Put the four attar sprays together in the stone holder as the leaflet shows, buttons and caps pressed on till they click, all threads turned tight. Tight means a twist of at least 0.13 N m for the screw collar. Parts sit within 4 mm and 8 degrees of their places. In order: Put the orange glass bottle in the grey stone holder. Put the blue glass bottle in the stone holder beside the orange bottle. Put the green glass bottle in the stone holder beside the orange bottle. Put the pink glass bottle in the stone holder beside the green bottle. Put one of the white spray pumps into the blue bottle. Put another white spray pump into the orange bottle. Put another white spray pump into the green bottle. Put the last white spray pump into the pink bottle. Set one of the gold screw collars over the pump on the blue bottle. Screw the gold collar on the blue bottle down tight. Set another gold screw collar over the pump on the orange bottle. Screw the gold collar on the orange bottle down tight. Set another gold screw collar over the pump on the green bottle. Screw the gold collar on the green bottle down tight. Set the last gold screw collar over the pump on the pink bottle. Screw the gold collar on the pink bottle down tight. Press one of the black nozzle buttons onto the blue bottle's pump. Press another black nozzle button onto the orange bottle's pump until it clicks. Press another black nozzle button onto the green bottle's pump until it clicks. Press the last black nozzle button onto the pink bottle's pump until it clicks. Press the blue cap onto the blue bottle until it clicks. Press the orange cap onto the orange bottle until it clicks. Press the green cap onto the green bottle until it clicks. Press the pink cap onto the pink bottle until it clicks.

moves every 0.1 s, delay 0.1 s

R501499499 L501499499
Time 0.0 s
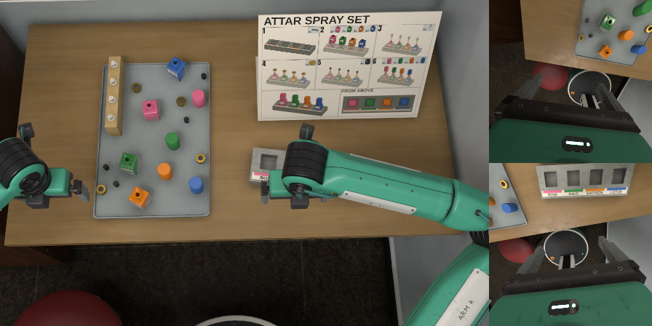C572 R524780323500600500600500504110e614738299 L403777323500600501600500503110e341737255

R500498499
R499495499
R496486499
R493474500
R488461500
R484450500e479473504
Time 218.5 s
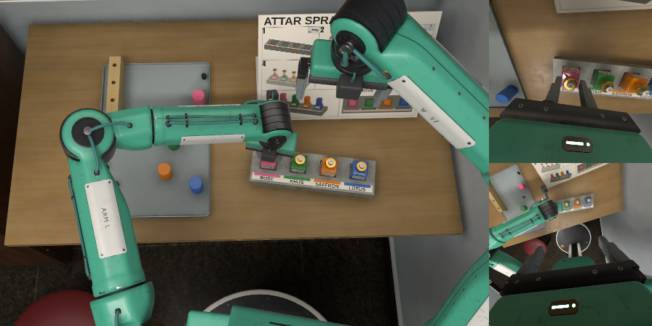C572 R535701343500600500600500491110e604684291 L515819361500600501600500492035e426746342

L500500499500439499500
L500499499500440500500
L500499499500441500500e503494500
L500499499500449500500
L500499499500460499500
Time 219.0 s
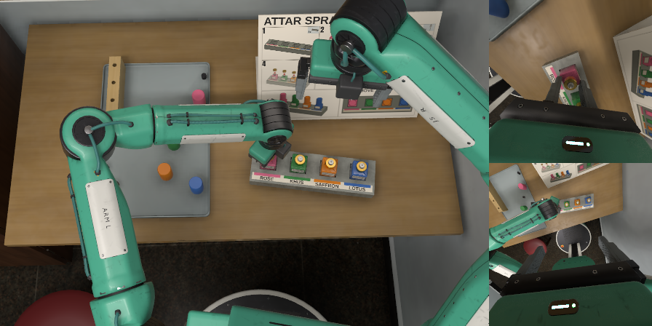C572 R535701343500600500600500491110e603684291 L515819361500600501553499585035e427742342

L500499499500478500500
L500499499500492500479
hold
hold
hold
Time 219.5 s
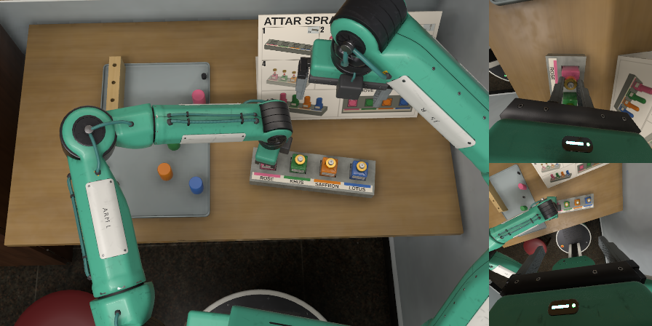C572 R535701343500600500600500491110e604684291 L515819361501600500528499596025e427741342

L500499499500503500500
L500499499500515500500e501500500
L500499499501530500500
L500499500501545500500
L500499500500555500500e498507501
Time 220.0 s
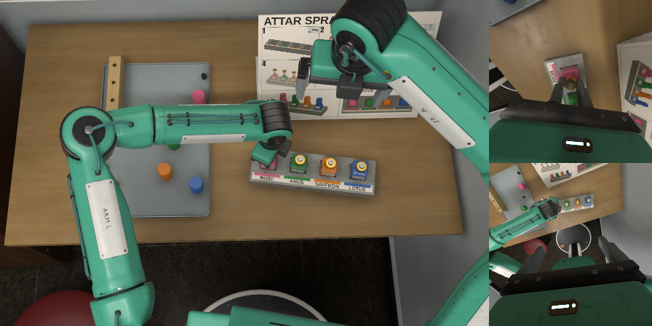C572 R535701343499600500600501491110e603684291 L515819361501600501555499583025e427742342

L500500500500559500500
L500500499501560500500
L500500499501561500500e499506501
L500500500500561500500
L500500500500561501500
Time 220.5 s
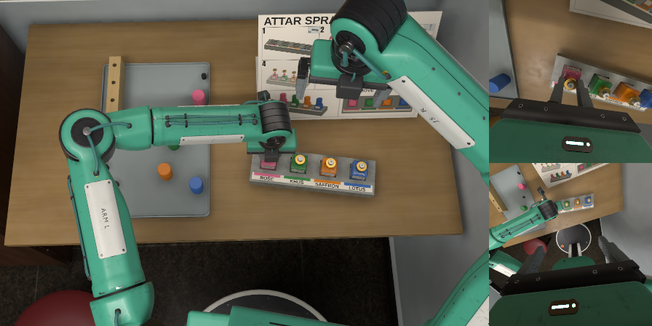C572 R535701343500600500600500491110e603684291 L515819361501600500598499479025e426746342

L500500499501561500500e500507501
L500500499501561500500
L500500499500560500500
L500500499500561501500e500506501
L500500499500561500500
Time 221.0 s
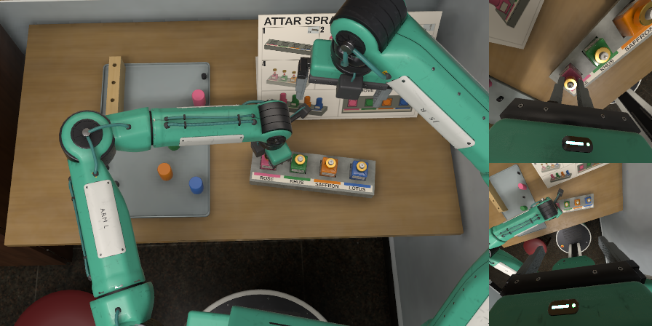C572 R535701343500600500600500491110e603684291 L515820361501600500536500407025e425749342

L500500499500561500500e502504501
L500500499501561500500
L500500499501560500500
L500500499500561501500e502504501
L500500499500561501500
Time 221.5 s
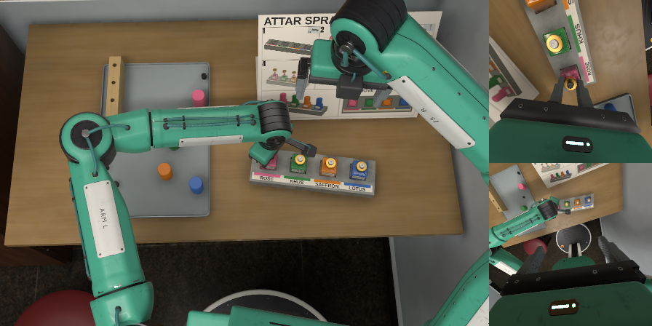C572 R535701343500600500600500491110e603684291 L515820361501600501432501426025e424751343

L500500499501561500500e502504501
L500500499500560500500
L500500499500561500500e499503500
L500500499500561500500
L500500499501559500500
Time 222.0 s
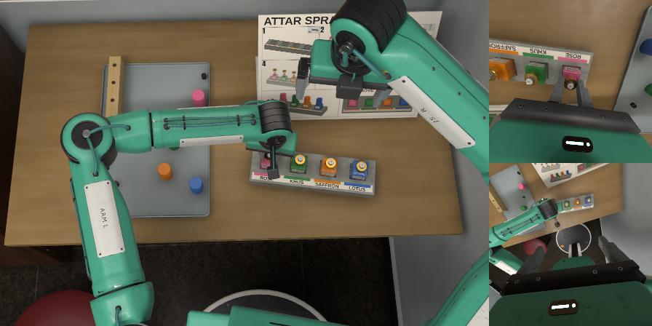C572 R535701343500600500600500491110e604684291 L515820361501600500404501528025e425752343

L500500499501551500500e499502500
L500500499500540500500
L500500499500523500500
L499500500500508500510
hold
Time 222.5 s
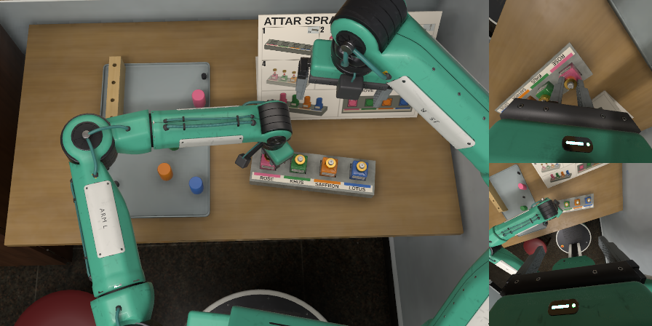C572 R535701343499600500600501491110e603684291 L515820361501600501445500583025e424754343

hold
hold
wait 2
L501499498500485500500
L501498498500469500500
L501498498500454500500e504498501
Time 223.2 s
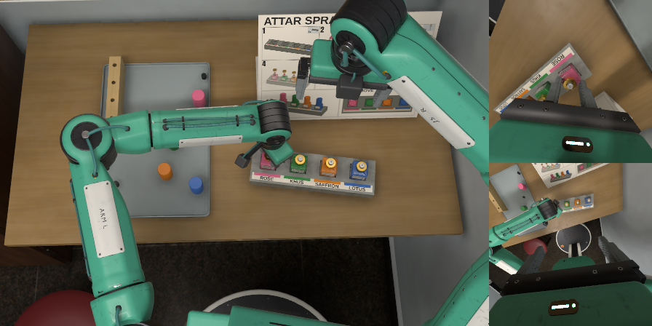C572 R535701343500600500600500491110e603684291 L515820361501600501438500579035e424754343

L501498498500445500500
L501499498500440500500e502495500
L500500499500439500500
L500499499500440500500
L500498499500440500500e501496500
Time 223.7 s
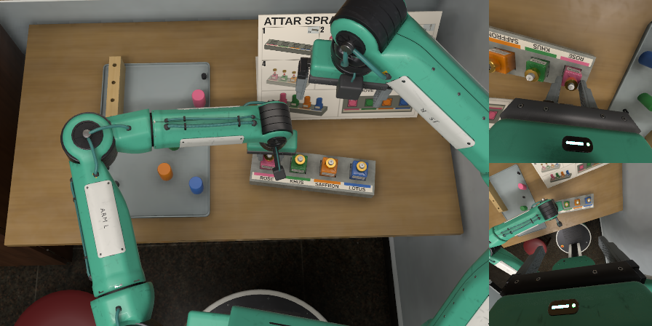C572 R535701343500600500600500491110e603684291 L516820360501600501400501493035e425752343

L499499499500439500500
L500499500501439500500
L500500499500439500500e502496500
L500499499500439500500
L500499499500439500500
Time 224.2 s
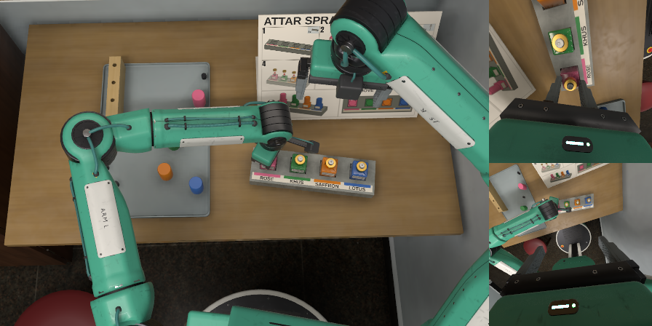C572 R535701343500600500600500491110e603684291 L515820360501600501461501408035e425750343

L500499499500439500500e501496500
L500499499500439500500
L500499499500439500500
L500500499500440499500e502497500
L500499499500440499500
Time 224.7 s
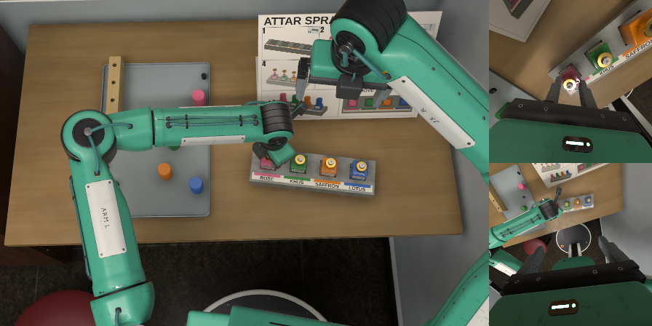C572 R535701343500600500600500491110e603684291 L515820360500600501566501425035e426748343

L500498499501439500500e503495500
L500499499500439500500e504494500
L501499499500439499500
L501499499500439499500
L500499499500440500500e504495500
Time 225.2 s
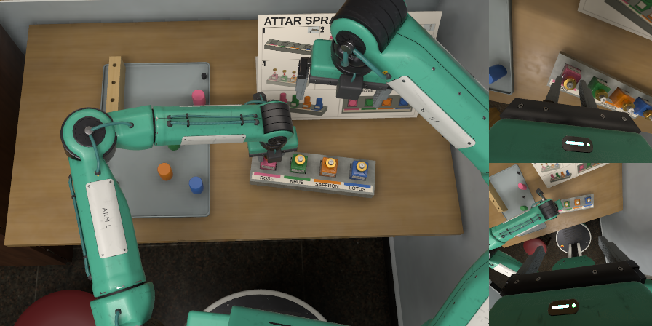C572 R535701343500600500600500491110e604684291 L516820361500600501597499525035e426745342

L500499499500441500500
L500499499501449500500
L500499499501461500500e501494499
L500499499500478500500
L500499499500492500479
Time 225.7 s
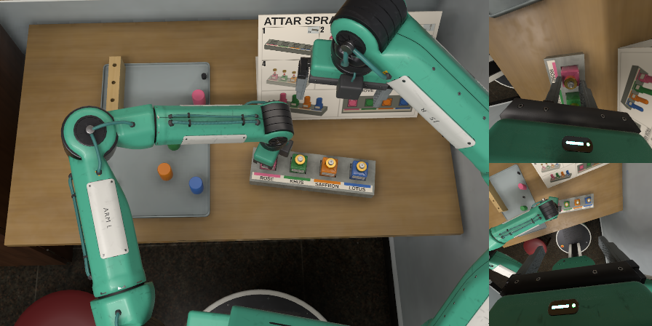C572 R535701343500600500600500491110e603684291 L516820361500600501535499594035e427742342

hold
hold
hold
L499499499500502500500
L499499499500514500500
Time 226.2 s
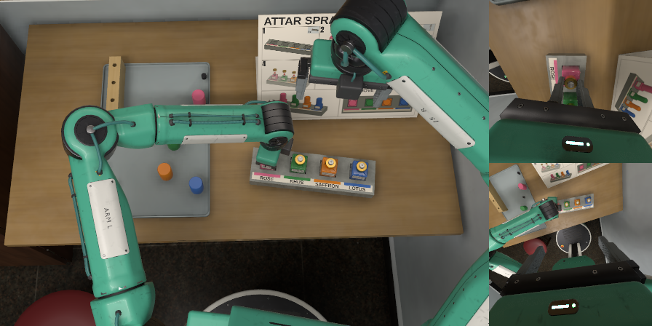C572 R535701343499600500600501491110e603684291 L516820360500600501529499596025e428741342

L500499499500530500500
L500499499500545500500e499505501
L500499499500555500500
L500500499500560500500
L500500500500561500500e499507501
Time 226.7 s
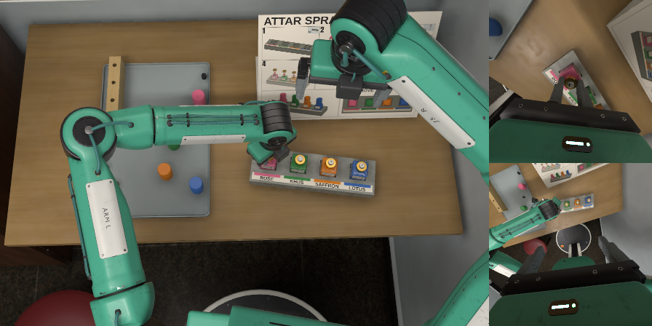C572 R535701343500600500600500491110e603684291 L515820360500600500584499554025e427743342

L500500500500561500500
L501500500501560500500
L500500499501560500500e500507501
L500500499500561500500
L501500499500561501500e500505501
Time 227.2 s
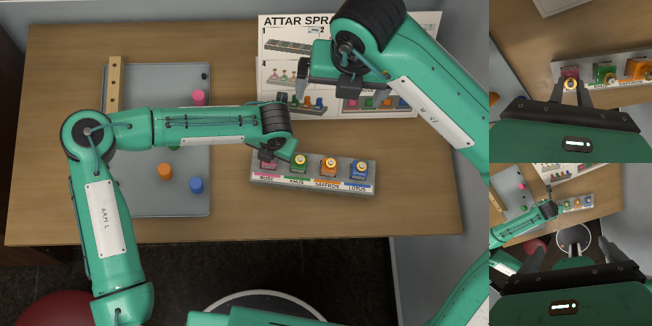C572 R535701343500600500600500491110e603684291 L515820360501600501586500449025e426747342

L501500499500561501500
L501500499500561500500e501505501
L501500499500561500500
L501500499500561500500
L501500498500561500500e501507501
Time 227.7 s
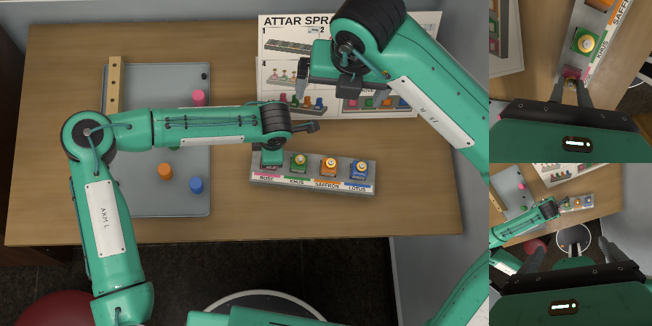C572 R535701343500600500600500491110e603684291 L515820361500600501492501400025e425749343

L501500498499561500500
L501501498499561500500e502504501
L501501498500561500500
L501501498500560500500
L500501498500560500500e499504500
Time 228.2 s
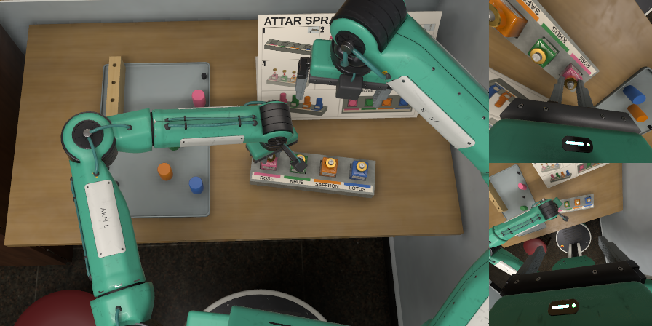C572 R535701343500600500600500491110e604684291 L515820361500600501404500473025e425752343

L500501499500561500500
L500501499500561500500
L500501499500559501500e502504501
L500501499500551501500
L500501498500540500500
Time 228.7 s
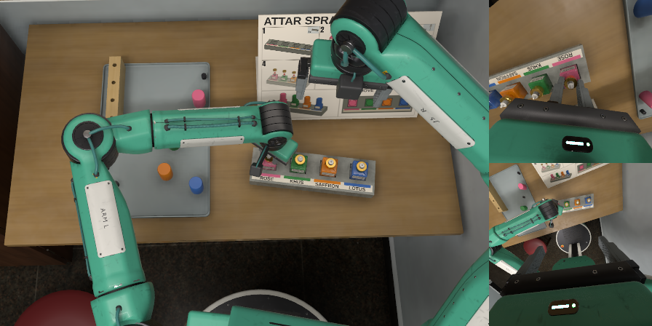C572 R535701343500600500600500491110e603684291 L516820361500600501424499565025e425753343

L500500499500523500500
L500500499500508500510
hold
hold
hold
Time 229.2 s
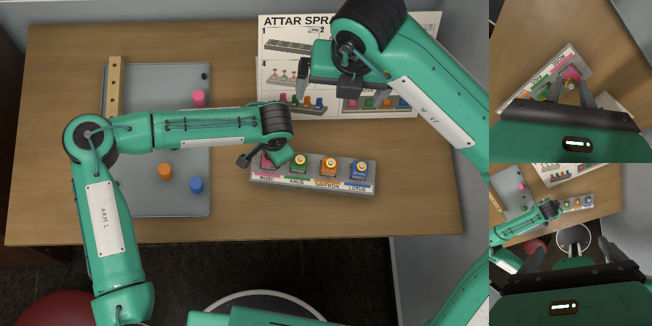C572 R535701343500600500600500491110e603684291 L516820361500600501445499583035e425754343

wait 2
L499499499499486500500e500498500
L499499499499471499500
L500499499500457499500
L500500499500448500500e501498500
L500499499499443500500
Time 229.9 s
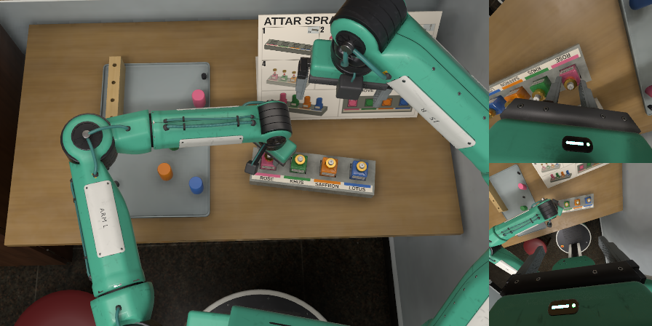C572 R535701343500600500600500491110e604684291 L515820361501600500418501557035e424754343

L500499499499442500500
L499499499500443500500e501497500
L499499499500443501500
L500498499500443501500e502494500
L501499499500442500500
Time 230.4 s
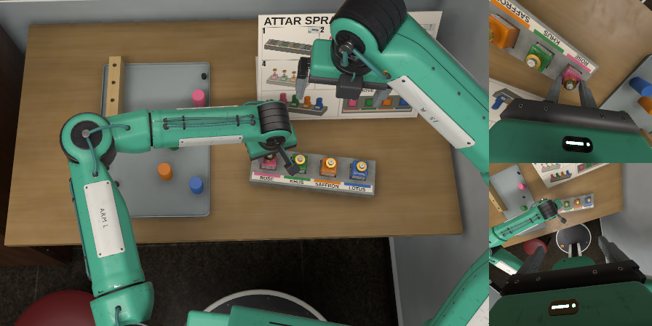C572 R535701343500600500600500491110e603684291 L515820361501600500409501458035e424752343

L501499500500443500500
L500500499500443500500e501497500
L500500499500443500500
L500499499500442500500e502495500
L500499499499442500500
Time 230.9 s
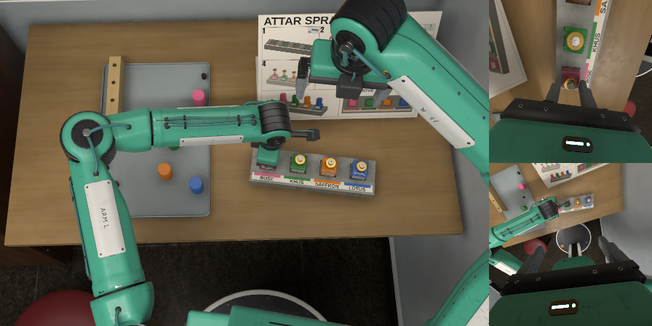C572 R535701343500600500600500491110e603684291 L515820361501600500490501400035e425750343

L500499499499443500500e502495500
L500499499500443501500
L500498499500443501500
L500499499500442500500e503496500
L500499499500444500500
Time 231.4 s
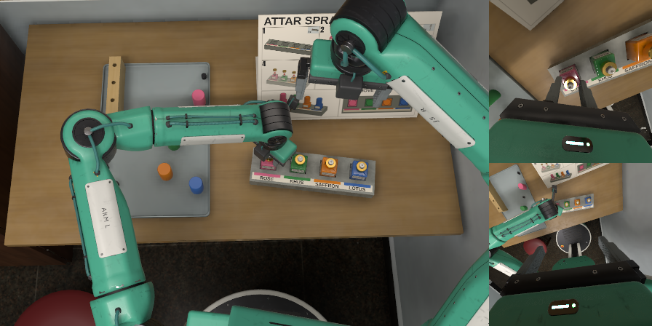C572 R535701343500600500600500491110e604684291 L515820361500600500587500451035e426747342

L500499499500452500500
L500499499500463500500e502497500
L500499499500479500500
L500499499500492500479
hold
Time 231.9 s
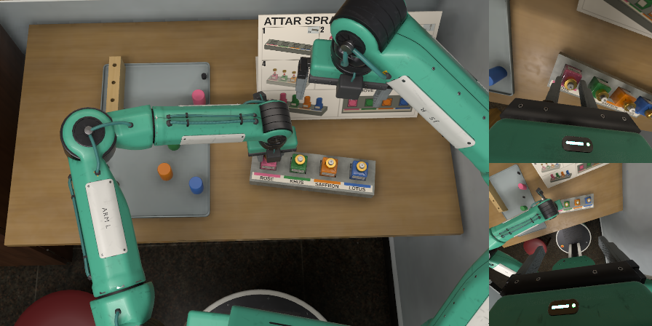C572 R535701343500600500600500491110e604684291 L515820361501600500599499514035e426745342

hold
hold
L500499499500503500500
L500500499500514500500
L500500499500528500500
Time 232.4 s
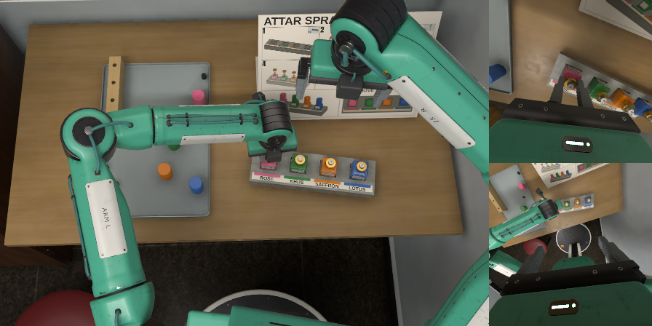C572 R535701343500600500600500491110e604684291 L515820361501600500599500514025e426745342

L500500499500543499500e500506501
L500500499500553499500
L500500499500556500500e500506501
L500500499500557500500
L500500499500557499500e501507501
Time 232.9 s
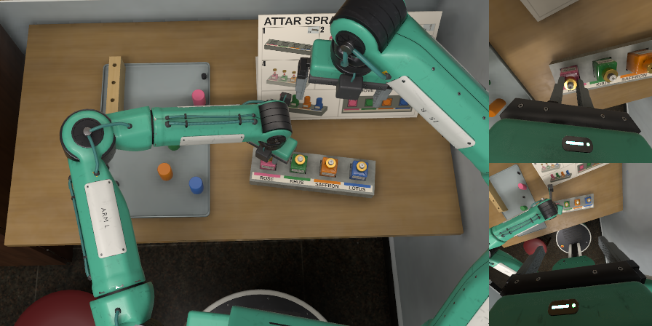C572 R535701343500600500600500491110e604684291 L515820361500600500574500433025e426748343

L500500499500557499500
L500500499500557499500e501506501
L500500499500558500500
L500500499500558500500e501506501
L500500499500557500500
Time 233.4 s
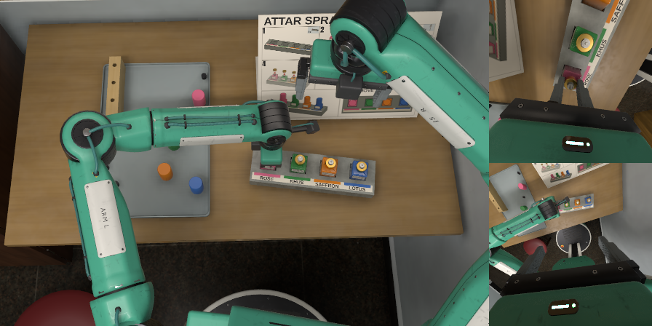C572 R535701343500600500600500491110e604684291 L515820361501600500489500401025e425750343

L500500499500557499500e499503500
L500500499500557499500
L500500499500558500500
L500500499500558500500e501506501
L500500499500557500500
